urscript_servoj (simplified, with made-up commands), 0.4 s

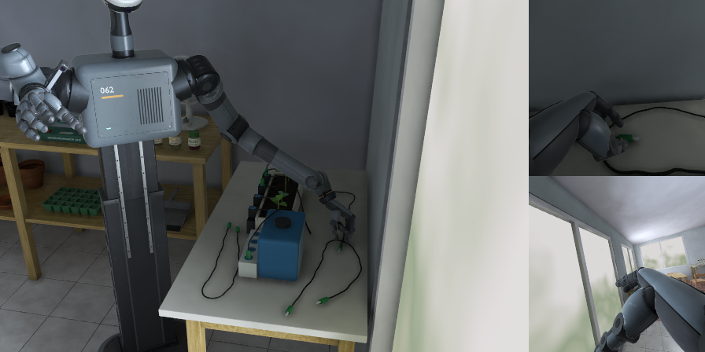R joints -52 100 76 139 -136 46 -56, 504 -207 636, 72 50 -47, 69 -58 44, 96, tips 17 -13 122, 29 106 123, 6 107 125, -18 107 121. L joints -28 30 24 78 63 -28 27, 294 636 35, 48 -35 -81, -41 -90 15, 9, tips 17 -28 123, 25 -64 125, 6 -44 75, -13 -40 67. Torso joints 848. Base. Camera 1576 -243 997, -82 37 -43, 41 91 1
right: servoj([-0.8998, 1.7437, 1.3286, 2.4176, -2.3711, 0.8036, -0.9765])
right: rq_move(0)
right: set_thumb([0.017, -0.013, 0.122])
right: set_index([0.029, 0.106, 0.123])
right: set_middle([0.006, 0.107, 0.125])
right: set_ring([-0.018, 0.107, 0.121])
left: servoj([-0.4828, 0.5164, 0.4149, 1.3594, 1.0922, -0.4849, 0.4753])
left: rq_move(231)
left: set_thumb([0.017, -0.028, 0.123])
left: set_index([0.025, -0.064, 0.125])
left: set_middle([0.006, -0.044, 0.075])
left: set_ring([-0.013, -0.040, 0.067])
set_torso([0.848])
set_base([0.000, 0.000, 0.0000])

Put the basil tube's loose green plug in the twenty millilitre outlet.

right: servoj([-0.9001, 1.7421, 1.3285, 2.4177, -2.3709, 0.8024, -0.9774])
left: servoj([-0.4384, 0.5287, 0.3897, 1.2921, 1.1168, -0.4881, 0.4423])
left: set_thumb([0.017, -0.028, 0.124])
left: set_ring([-0.013, -0.040, 0.066])
set_base([0.000, 0.000, -0.0001])
